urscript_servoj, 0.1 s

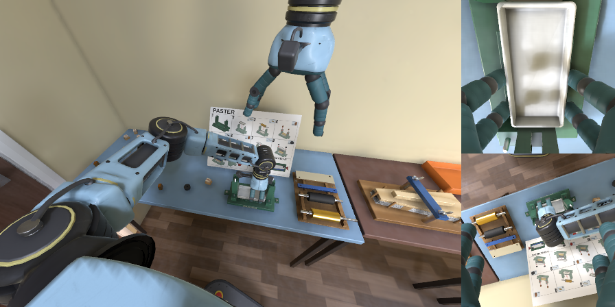R joints 139 -6 -105 58 141 -101 -27, 405 76 480, 0 0 -100, 0 100 0, 112, tips 19 -66 131, 19 66 131, -19 66 131, -19 -66 131. L joints 81 27 -107 83 -97 68 76, 493 112 35, 0 0 -100, 96 29 0, 50, tips 19 32 131, 19 -34 131, -19 -34 131, -19 33 131. Torso joints 717. Base. Camera 126 40 639, 62 34 -71, 48 -88 0
servoj([2.4289, -0.1104, -1.8273, 1.0173, 2.4681, -1.7578, -0.4705]) # right
rq_move(0) # right
set_thumb([0.019, -0.066, 0.131]) # right
set_index([0.019, 0.066, 0.131]) # right
set_middle([-0.019, 0.066, 0.131]) # right
set_ring([-0.019, -0.066, 0.131]) # right
servoj([1.4064, 0.4706, -1.8725, 1.4551, -1.6878, 1.1838, 1.3246]) # left
rq_move(140) # left
set_thumb([0.019, 0.032, 0.131]) # left
set_index([0.019, -0.034, 0.131]) # left
set_middle([-0.019, -0.034, 0.131]) # left
set_ring([-0.019, 0.033, 0.131]) # left
set_torso([0.717])
set_base([0.000, 0.000, 0.0000])

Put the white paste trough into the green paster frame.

servoj([1.4052, 0.4676, -1.8730, 1.4552, -1.6893, 1.1829, 1.3281]) # left
rq_move(174) # left
set_thumb([0.019, 0.026, 0.129]) # left
set_index([0.019, -0.024, 0.129]) # left
set_middle([-0.019, -0.023, 0.129]) # left
set_ring([-0.019, 0.023, 0.129]) # left
set_base([0.000, 0.000, -0.0002])
